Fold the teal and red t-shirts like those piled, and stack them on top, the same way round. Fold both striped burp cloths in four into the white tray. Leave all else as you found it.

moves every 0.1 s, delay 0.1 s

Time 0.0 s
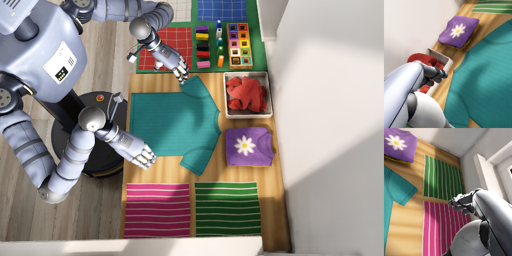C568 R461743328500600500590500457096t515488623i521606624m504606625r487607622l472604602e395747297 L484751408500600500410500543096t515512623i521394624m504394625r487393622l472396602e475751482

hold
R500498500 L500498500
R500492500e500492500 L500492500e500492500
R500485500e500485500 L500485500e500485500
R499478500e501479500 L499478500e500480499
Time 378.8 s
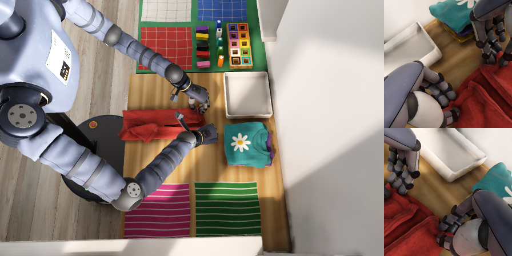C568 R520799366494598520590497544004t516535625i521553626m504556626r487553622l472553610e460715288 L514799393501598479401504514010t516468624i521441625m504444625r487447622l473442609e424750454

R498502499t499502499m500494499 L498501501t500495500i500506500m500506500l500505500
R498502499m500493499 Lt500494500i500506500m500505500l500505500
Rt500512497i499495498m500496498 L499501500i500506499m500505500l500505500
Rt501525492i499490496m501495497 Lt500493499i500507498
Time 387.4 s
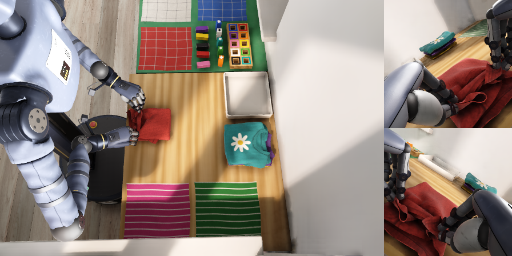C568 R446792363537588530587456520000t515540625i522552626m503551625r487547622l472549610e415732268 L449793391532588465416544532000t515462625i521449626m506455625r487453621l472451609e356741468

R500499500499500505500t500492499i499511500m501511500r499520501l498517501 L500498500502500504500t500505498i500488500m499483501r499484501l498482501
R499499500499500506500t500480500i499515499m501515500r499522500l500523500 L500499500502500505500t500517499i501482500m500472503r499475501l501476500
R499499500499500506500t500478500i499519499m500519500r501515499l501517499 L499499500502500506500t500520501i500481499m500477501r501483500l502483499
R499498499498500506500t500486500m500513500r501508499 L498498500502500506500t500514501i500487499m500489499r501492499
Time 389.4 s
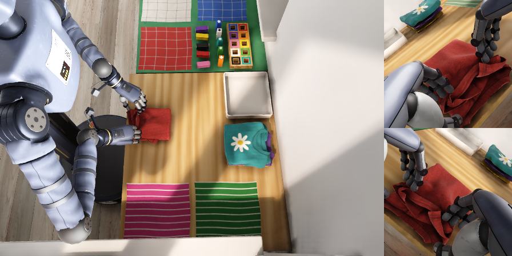C568 R441792362503597522596491526036t515521624i521573625m504572625r487573622l472575609e422729266 L444794390501597477406509533037t515479624i521427626m504427625r488427622l472425609e370745473

R492502500499499504500 L492502500502498504500
R492502500499498504500 L492502499501498503500
R491502500499498503500 L491502499501498503500
R493502500499498502500 L491502500501498503500
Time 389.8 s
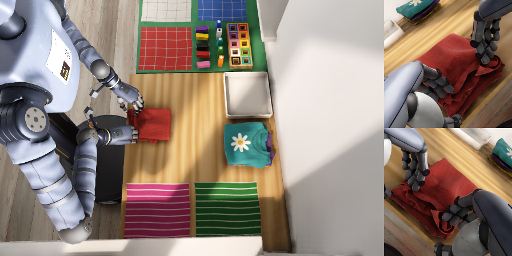C568 R438793362497598521596497528036t515521624i521573625m504572625r487573622l472575609e422728266 L440794390496598479405503530037t515479624i521427626m504427625r488427622l472425609e368746471

R493502500499498502500 L492501500
R494501500 L493500500500499501500
R495497500500499501500 L494497500500499501500
R497492499e504496498 L495493500500498500500
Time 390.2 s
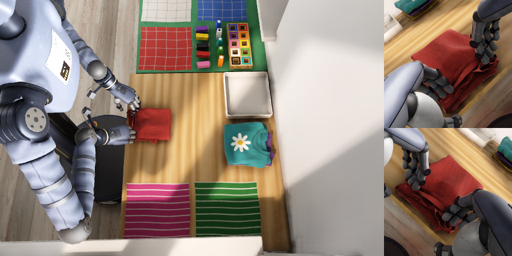C568 R435794362494598520595500531036t515521624i521573625m504572625r487573622l472575609e422728266 L436795390494598480404500528037t515479624i521427626m504427625r488427622l472425609e365745470

R498487499500498500500 L496488500
R499485500 L497485500500499500500
R499490501 L498490500
hold
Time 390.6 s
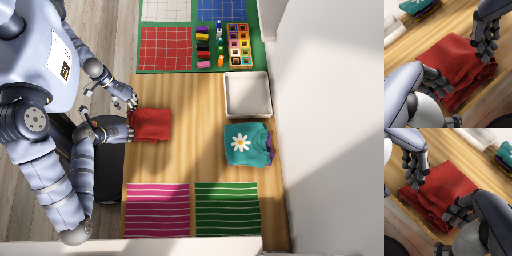C568 R434788362493598520595500532036t515521624i521573625m504572625r487573622l472575609e423726265 L435790390495598480403500526037t515479624i521427626m504427625r488427622l472425609e363744469

hold
R500500500
R502500500t500503500i500497500m500497500r500497500l500497500 L502499500t500497500i500503499m500503500r500503500l500503500
R514498500500500501500t500505499m500499500 L514497500501500501500t500495500i500504500m500501500
R528497501499501502500t500502500m500498500 L527496500501501502500t500498500i500503500m500502500
